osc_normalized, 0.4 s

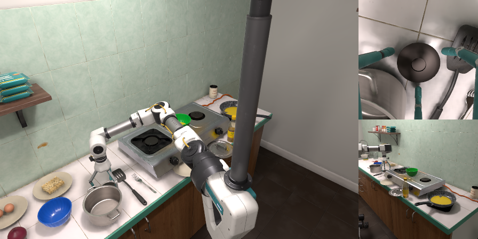R 402 -560 23, 0 0 -100, -99 -14 0, 106, tips 0 -60 199, 51 30 200, -51 30 199. Base. Camera 344 439 1040, -29 -79 -54, -94 35 -1

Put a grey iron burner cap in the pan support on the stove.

[0.001, 0.000, -0.039, 0.000, 0.000, 0.000, -0.20, 0.000, 0.000, 0.000, 0.000, 0.000, 0.000, 0.000, 0.000, 0.000, 0.000, 0.000, 0.000]
